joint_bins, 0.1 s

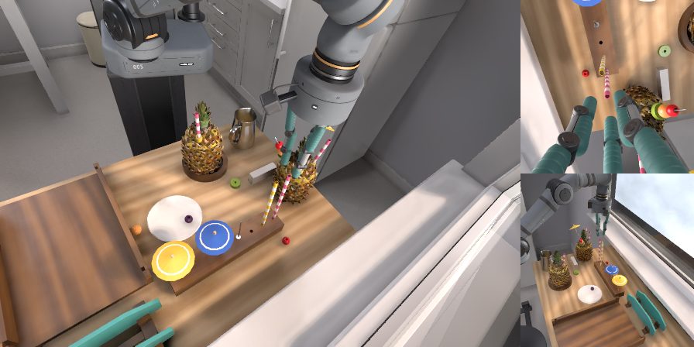R joints 3 -33 47 45 -34 107 -139, 618 226 256, -1 0 -100, -71 -71 1, 26. Torso joints 776. Base. Camera 899 -20 638, -55 34 -77, 36 92 15

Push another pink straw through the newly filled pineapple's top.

135 120 129 134 133 118 135 52 128 128 128 128
